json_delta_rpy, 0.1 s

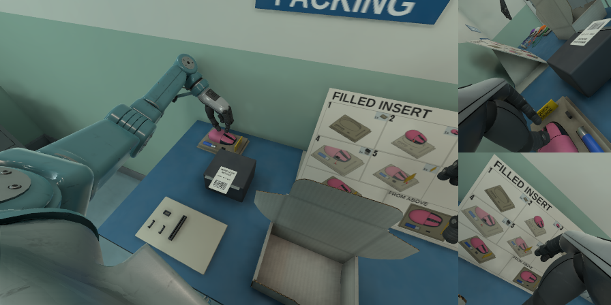R 469 -133 242, 0 0 -100, 100 0 0, 96, tips 15 -12 123, 21 106 124, 4 106 125. L 563 374 71, 3 -18 -98, -17 97 -18, 5, tips 15 -32 124, 15 -61 125, 6 -43 74. Base. Head 36 47. Camera 157 47 503, 55 41 -73, 59 -81 0

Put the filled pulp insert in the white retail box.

{"left": {"grip": 0.09, "thumb": {"thumb_x": 0.0, "thumb_y": 4.1, "thumb_z": 1.0}, "index": {"index_x": -0.2, "index_y": -5.2, "index_z": 1.0}, "middle": {"middle_x": -0.4, "middle_y": -0.4, "middle_z": 3.0}}}
